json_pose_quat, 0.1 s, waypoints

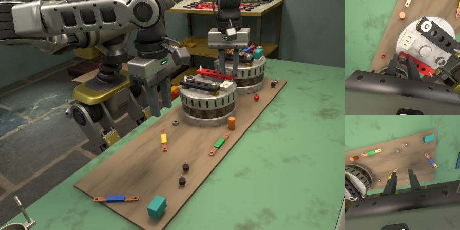R 511 -290 1033, 0 0 -100, 3 -100 0, 31. L 504 35 991, 0 0 -100, -95 -32 0, 26. Base. Camera 890 -689 1338, -56 64 -52, 79 61 -10
{"right": {"position": [0.511, -0.290, 1.033], "rotation": [0.001, -1.000, -0.015, 0.001], "gripper": 0.031}, "left": {"position": [0.504, 0.035, 0.991], "rotation": [0.000, -0.813, 0.582, 0.001], "gripper": 0.026}, "base": [0.000, 0.000, 0.000]}

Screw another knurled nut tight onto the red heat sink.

{"right": {"position": [0.510, -0.290, 1.032], "rotation": [0.004, -1.000, -0.018, 0.002], "gripper": 0.032}, "left": {"position": [0.504, 0.035, 0.990], "rotation": [0.000, -0.809, 0.587, 0.001], "gripper": 0.014}}
